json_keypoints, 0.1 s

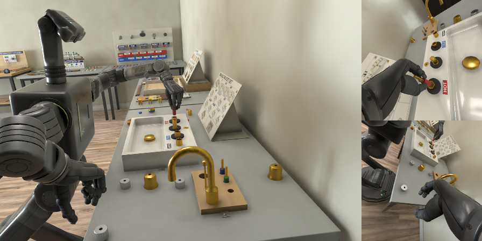R 176 -422 178, 1 1 -100, 39 92 1, 42, tips 15 18 124, 24 76 125, 6 76 125, -10 40 66, -22 39 60. L 424 359 152, 2 -4 -100, -50 87 -5, 8, tips 15 -36 124, 24 -59 126, 6 -59 125, -10 -43 56, -22 -42 51. Base. Camera 361 -895 519, 7 94 -33, 99 -10 -6
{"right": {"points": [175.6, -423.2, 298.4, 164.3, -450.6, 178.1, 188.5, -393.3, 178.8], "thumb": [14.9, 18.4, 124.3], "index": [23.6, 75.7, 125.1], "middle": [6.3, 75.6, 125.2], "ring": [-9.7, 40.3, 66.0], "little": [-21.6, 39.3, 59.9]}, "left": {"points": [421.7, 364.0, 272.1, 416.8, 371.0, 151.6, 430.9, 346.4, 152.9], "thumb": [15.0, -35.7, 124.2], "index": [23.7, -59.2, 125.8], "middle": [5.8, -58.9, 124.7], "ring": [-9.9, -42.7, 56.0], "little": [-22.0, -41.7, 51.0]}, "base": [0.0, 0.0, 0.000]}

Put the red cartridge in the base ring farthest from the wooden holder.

{"right": {"points": [175.5, -423.0, 298.5, 164.2, -450.4, 178.1, 188.4, -393.2, 178.9], "thumb": [15.0, 18.5, 124.3], "index": [23.5, 74.9, 125.2], "ring": [-9.7, 40.4, 66.0], "little": [-21.3, 39.4, 59.6]}, "left": {"points": [422.6, 363.9, 267.9, 418.6, 368.1, 147.6, 428.5, 350.8, 148.3], "thumb": [19.0, -59.9, 114.1], "index": [20.7, -43.9, 119.7], "middle": [5.5, -48.1, 119.4], "ring": [-10.0, -42.9, 55.9], "little": [-21.6, -41.7, 50.9]}}
